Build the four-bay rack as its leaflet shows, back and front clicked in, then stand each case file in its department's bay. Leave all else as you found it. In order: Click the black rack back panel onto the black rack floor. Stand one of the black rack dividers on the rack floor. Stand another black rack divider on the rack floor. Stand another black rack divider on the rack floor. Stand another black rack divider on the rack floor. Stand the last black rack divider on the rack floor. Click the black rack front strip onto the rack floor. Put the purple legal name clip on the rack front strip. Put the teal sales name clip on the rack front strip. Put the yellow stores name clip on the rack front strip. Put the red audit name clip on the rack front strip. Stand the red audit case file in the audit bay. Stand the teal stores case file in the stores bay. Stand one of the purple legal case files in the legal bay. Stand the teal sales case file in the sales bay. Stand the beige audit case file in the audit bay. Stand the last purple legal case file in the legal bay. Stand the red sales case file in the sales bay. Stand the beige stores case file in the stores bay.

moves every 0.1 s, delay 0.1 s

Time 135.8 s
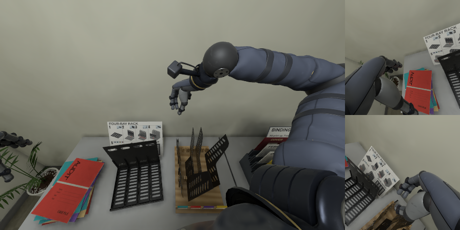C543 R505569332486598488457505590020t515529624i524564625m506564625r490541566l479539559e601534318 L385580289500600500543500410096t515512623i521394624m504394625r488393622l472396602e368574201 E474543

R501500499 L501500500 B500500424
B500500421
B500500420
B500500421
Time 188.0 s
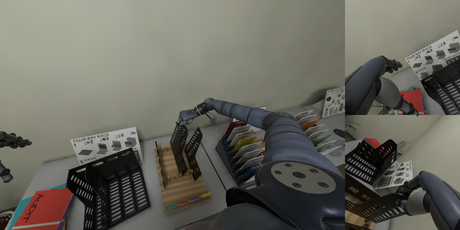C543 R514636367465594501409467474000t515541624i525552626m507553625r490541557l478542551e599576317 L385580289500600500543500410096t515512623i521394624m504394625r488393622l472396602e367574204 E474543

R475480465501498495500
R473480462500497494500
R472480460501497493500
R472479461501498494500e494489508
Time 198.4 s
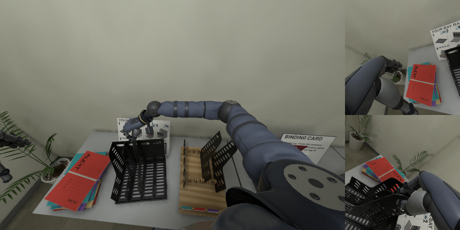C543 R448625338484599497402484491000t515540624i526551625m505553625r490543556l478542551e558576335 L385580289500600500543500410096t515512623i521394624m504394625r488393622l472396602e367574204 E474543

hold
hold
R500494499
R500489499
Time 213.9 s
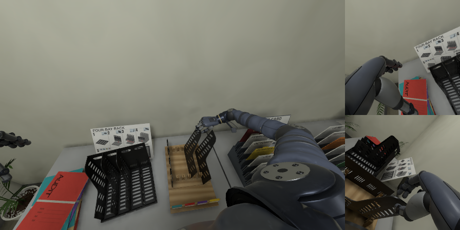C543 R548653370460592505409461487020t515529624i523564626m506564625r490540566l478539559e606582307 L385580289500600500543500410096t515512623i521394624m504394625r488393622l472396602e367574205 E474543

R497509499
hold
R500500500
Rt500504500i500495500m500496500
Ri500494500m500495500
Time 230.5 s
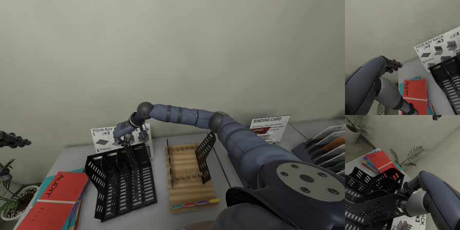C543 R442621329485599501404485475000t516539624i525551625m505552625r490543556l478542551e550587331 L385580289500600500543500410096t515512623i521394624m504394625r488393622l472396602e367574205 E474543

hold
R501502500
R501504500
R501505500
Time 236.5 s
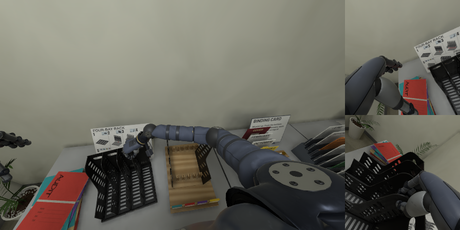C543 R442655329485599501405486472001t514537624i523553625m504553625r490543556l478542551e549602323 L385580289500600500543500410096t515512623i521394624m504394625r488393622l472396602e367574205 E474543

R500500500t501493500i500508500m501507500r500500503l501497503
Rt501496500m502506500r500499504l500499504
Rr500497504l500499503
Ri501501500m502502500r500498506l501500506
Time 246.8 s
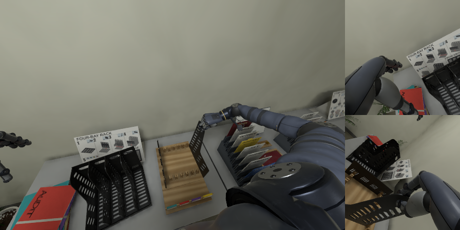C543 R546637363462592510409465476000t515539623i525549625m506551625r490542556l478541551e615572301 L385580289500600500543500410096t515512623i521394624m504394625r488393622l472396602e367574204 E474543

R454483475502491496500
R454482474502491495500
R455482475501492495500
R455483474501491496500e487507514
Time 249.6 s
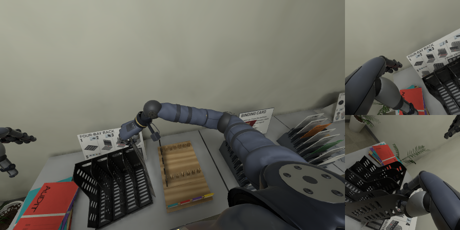C544 R454616326485598514407491463000t515539623i525549625m506551625r489542556l478541551e560587328 L388580294500600500539500408096t515512623i521394624m504394625r488393622l472396602e367574211 E477544

E613534
Rt507535481i493480490m498483489r500501500 E632539
E637541
E627538
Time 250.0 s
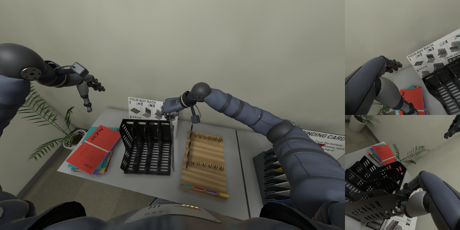C552 R505613338493598519401491511000t515539623i524550626m506551625r490543556l478541551e600584291 L432577341500600500491500400096t515512623i521394624m504394625r488393622l472396602e374571277 E505552

E605532
E571522
hold
hold
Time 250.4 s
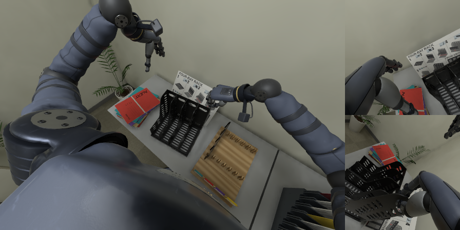C560 R550611328502598521415491551000t515539623i523550626m507550624r490543556l478541551e616582245 L485574361500600500450500413096t515512623i521394624m504394625r488393622l472396602e406568328 E530560

hold
hold
hold
hold
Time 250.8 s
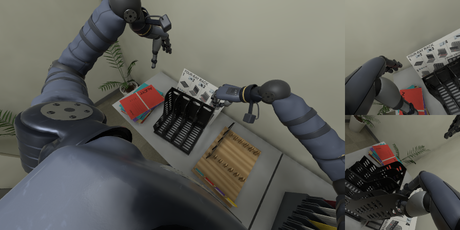C560 R553611327502598521416491554000t515539623i523550626m507550624r490543556l478541551e617581242 L489574362500600500448500415096t515512623i521394624m504394625r488393622l472396602e409568331 E531560

hold
R503504503499500502500
R505509507498499503500
R506511509498499503500
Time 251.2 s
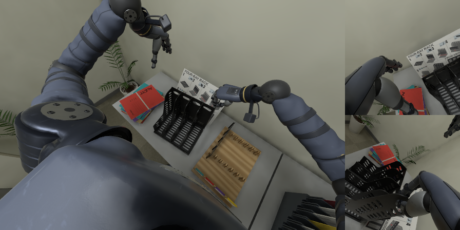C560 R554612328501598520416490554000t515539623i523550626m507550624r490543556l478541551e617582242 L489574362500600500447500415096t515512623i521394624m504394625r488393622l472396602e409568331 E531560

R506510508499499503500
R503506504
hold
R500499499
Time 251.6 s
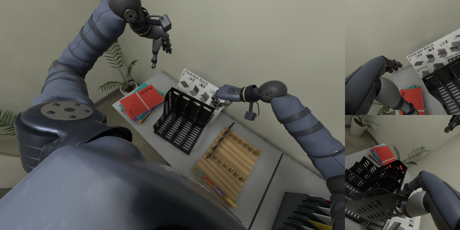C560 R556615330497598518416488553000t515539623i523550626m507550624r490543556l478541551e615584242 L489574362500600500447500415096t515512623i521394624m504394625r488393622l472396602e409568331 E531560

hold
hold
hold
R500500501
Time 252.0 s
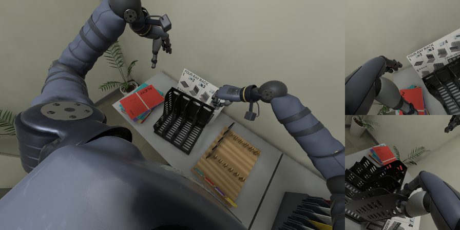C560 R556615330497598518416488553000t515539623i523550626m507550624r490543556l478541551e615584242 L489574362500600500447500415096t515512623i521394624m504394625r488393622l472396602e409568331 E531560

R500500501499501501500
hold
R499499500500500501500
hold
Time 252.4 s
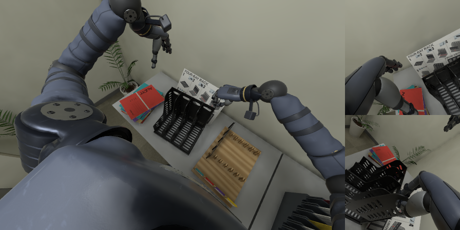C560 R556615331496598518417487554000t515539623i523550626m507550624r490543556l478541551e615584242 L489574362500600500447500415096t515512623i521394624m504394625r488393622l472396602e409568331 E531560

R500500500
hold
hold
Rt505535481i494480490m498484490
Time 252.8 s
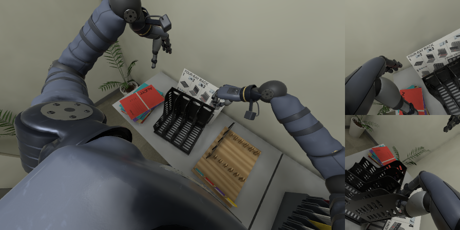C560 R556615331496598518417487554000t515539623i523550626m507550624r490543556l478541551e615584242 L489574362500600500447500415096t515512623i521394624m504394625r488393622l472396602e409568331 E531560

R501502500
R502504500
R502505500
R501505500
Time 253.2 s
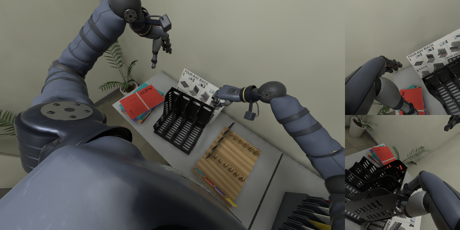C560 R556617331496598518417487554000t515539623i525550626m505551624r490543556l478541551e615584242 L489574362500600500447500415096t515512623i521394624m504394625r488393622l472396602e409568331 E531560

R500505500
R500505500
R500505500
R500505499
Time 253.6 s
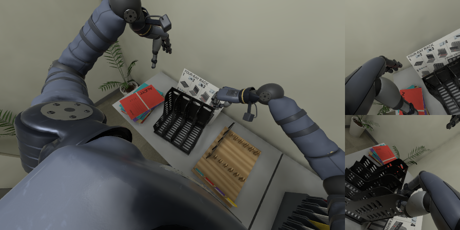C560 R557619331496598518417487554000t515539623i525550626m505551624r490543556l478541551e615585242 L489574362500600500447500415096t515512623i521394624m504394625r488393622l472396602e409568331 E531560

R500504499
hold
hold
hold
R499505500500501500500
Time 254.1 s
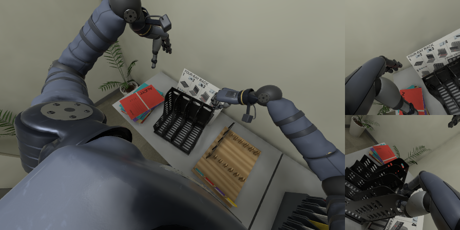C560 R557621331496598518417487554000t515539623i525550626m505551624r490543556l478541551e614586241 L489574362500600500447500415096t515512623i521394624m504394625r488393622l472396602e409568331 E531560

R498511501500502500500
R499515500500502500500
R500517500500502500500
R500521500
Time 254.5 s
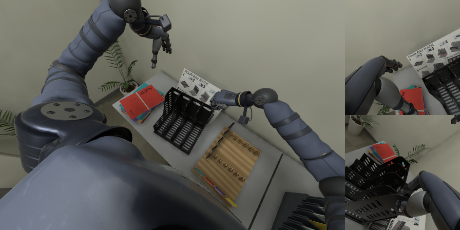C560 R556625331496598518418487555000t515539623i525550626m505551624r490543556l478541551e613588240 L489574362500600500447500415096t515512623i521394624m504394625r488393622l472396602e409568331 E531560

R500526500
R500528499e496508497
R500528499
R500524500
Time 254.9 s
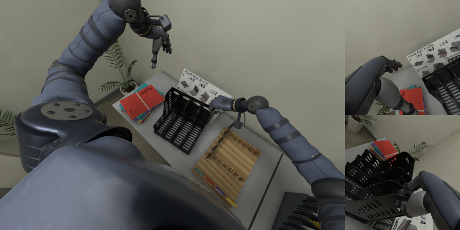C560 R556636331497598518418487556000t515539623i525550626m505551624r490543556l478541551e611592239 L489574362500600500447500415096t515512623i521394624m504394625r488393622l472396602e409568331 E531560

R500521499
R500512499
R500503500
hold
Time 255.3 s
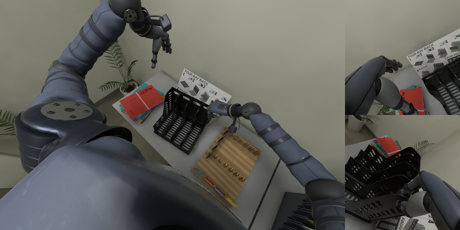C560 R556645331497598518418487556000t515539623i525550626m505551624r490543556l478541551e609595238 L489574362500600500447500415096t515512623i521394624m504394625r488393622l472396602e409568331 E531560

hold
R500500500
R500503500
R500505500
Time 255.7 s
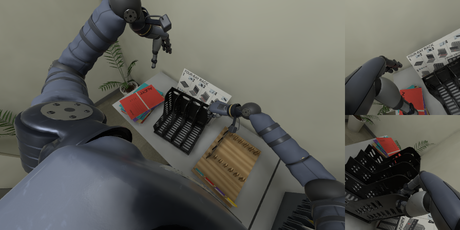C560 R556645331497598518418487556000t515539623i525550626m505551624r490543556l478541551e609595238 L489574362500600500447500415096t515512623i521394624m504394625r488393622l472396602e409568331 E531560

R500505500
R500505500
R500505501501500500500
R501505501i492480490m499485491
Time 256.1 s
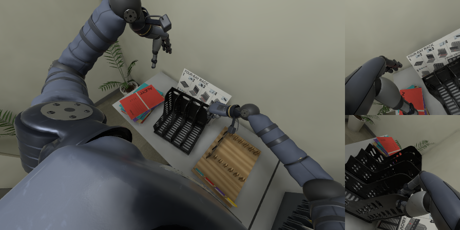C560 R556647331497598518418487556000t515539623i525550626m505551624r490543556l478541551e609596238 L489574362500600500447500415096t515512623i521394624m504394625r488393622l472396602e409568331 E531560

R501505500
R501505500
hold
hold
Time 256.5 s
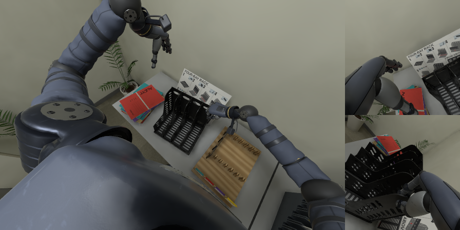C560 R556649332497598519418486556000t515539623i525550626m507551624r490543556l478541551e608597238 L489574362500600500447500415096t515512623i521394624m504394625r488393622l472396602e409568331 E531560

R500500500
hold
hold
hold
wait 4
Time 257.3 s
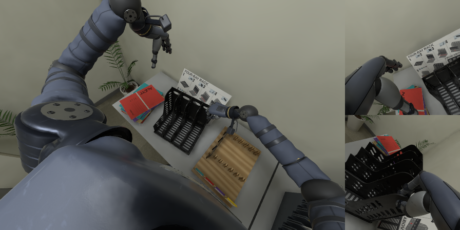C560 R556649331497598519418486556000t515538623i524550626m507551625r490543556l478541551e608597238 L489574362500600500447500415096t515512623i521394624m504394625r488393622l472396602e409568331 E531560

Rt505532484i493481491m498486492
Rt502515495i496491497m499494497
Rt500499500i501500500m500501500
Rt500498500i501502501m500502500
Rt500498500i501503501m500503500
Rt500497500i501506501m500504500
Rt500492500i500513500m500509500r500499502l500499501
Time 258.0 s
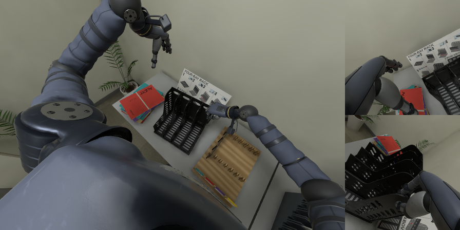C560 R556649331497598519418487556002t515536624i525552626m507553625r490543556l478541551e608597238 L489574362500600500447500415096t515512623i521394624m504394625r488393622l472396602e409568331 E531560

Ri499510499r500500504l501498505
Rt500497500i499508498r500499504l500499504
Rt500501501i499503499r501497504l501499503
Rr500497504l500500502
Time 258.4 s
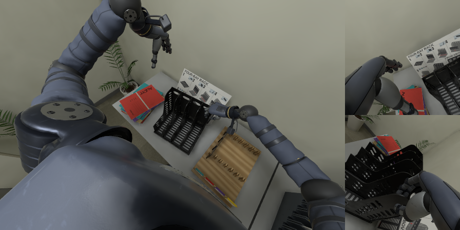C560 R556649331497598519418486556018t515529624i524562625m507562625r490542560l478540555e608597238 L489574362500600500447500415096t515512623i521394624m504394625r488393622l472396602e409568331 E531560

R500501500t500502500r500499504
R500502500i500499500r500501504l500500502
Rr500500502
Rr500500502l501500502
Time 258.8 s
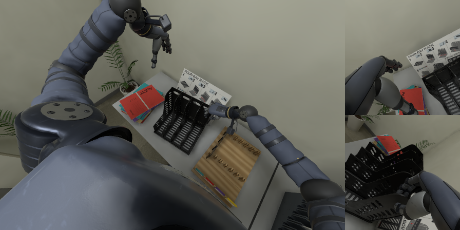C560 R556650331497598519418486556015t515532624i524563625m507562625r490540565l478540557e608597238 L489574362500600500447500415096t515512623i521394624m504394625r488393622l472396602e409568331 E531560

R500491500
R500478500
R501469499l500500501
R500467497500499499500t500498500i500502500m500502500
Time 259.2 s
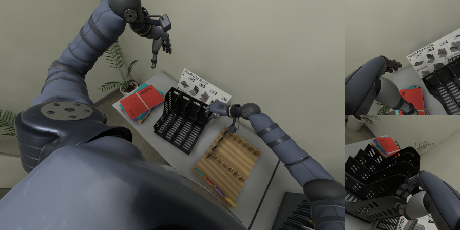C560 R556644331497598519418486556015t515532624i524562625m507562625r490540566l479540559e609596238 L489574362500600500447500415096t515512623i521394624m504394625r488393622l472396602e409568331 E531560

R499476487500495499500t500497500i500503500m500504500
R498488475500490500500
R502500471499489501500
R508508473498492501500
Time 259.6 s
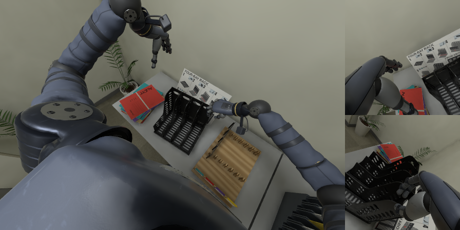C560 R556635324496598519413487548021t515529624i524565625m507565625r490540566l478540559e613592235 L490574362500600500447500415096t515512623i521394624m504394625r488393622l472396602e409568331 E531560

R519520483496498502500
R531532494495505502500
R539540501494509502500
R542542502493510502500
